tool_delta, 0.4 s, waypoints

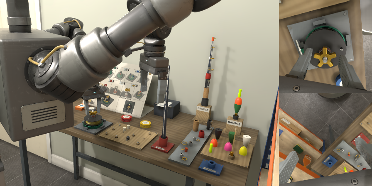R 49 247 763, 0 100 -1, -40 0 92, 110. L -214 485 1166, 0 100 0, -83 0 -56, 50. Camera 561, 1 31 95, 100 -4 0

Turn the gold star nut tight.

R500500500500500500500 L500501500500500398500
